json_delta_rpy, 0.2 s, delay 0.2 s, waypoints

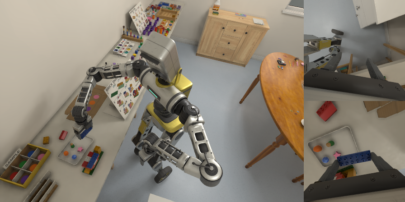R 485 -186 889, 0 0 -100, -91 -42 0, 95. L 279 210 947, 0 0 -100, 100 7 0, 74. Base. Camera 588 495 1892, -47 -49 -74, -79 61 10

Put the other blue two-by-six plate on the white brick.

{"right": {"position": {"x": 19.9, "y": 57.3, "z": 0.3}, "rotation": {"roll": 0.1, "pitch": -0.6, "yaw": 5.8}, "grip": 0.77}, "left": {"position": {"x": 0.4, "y": -0.3, "z": -0.2}, "rotation": {"roll": -0.3, "pitch": 0.2, "yaw": 0.6}}, "base": {"forward": 0.0, "left": -0.6, "turn_left": 0.0}}
